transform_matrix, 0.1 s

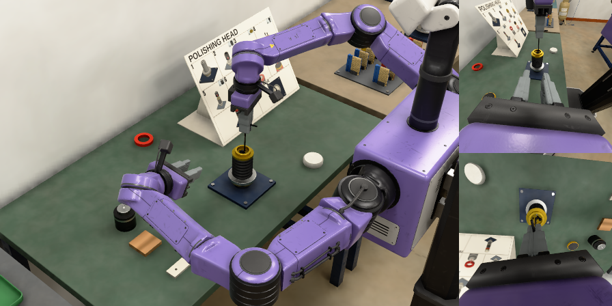R 486 66 210, 0 0 -100, -24 97 0, 3. L 471 303 228, 11 -92 -38, -99 -5 -15, 25. Base. Camera -302 1155 1215, 47 -61 -63, -79 -62 1
right matrix: -0.970 -0.243 0.001 0.486 -0.243 0.970 0.002 0.066 -0.001 0.002 -1.000 0.210; gripper: 0.003
left matrix: -0.120 -0.987 0.110 0.471 -0.392 -0.054 -0.918 0.303 0.912 -0.153 -0.380 0.228; gripper: 0.025
base: 0.000 0.000 0.000

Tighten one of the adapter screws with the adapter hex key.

right matrix: -0.970 -0.242 0.000 0.485 -0.242 0.970 0.002 0.067 0.000 0.002 -1.000 0.216; gripper: 0.000
left matrix: -0.120 -0.987 0.110 0.471 -0.392 -0.054 -0.918 0.303 0.912 -0.154 -0.380 0.228
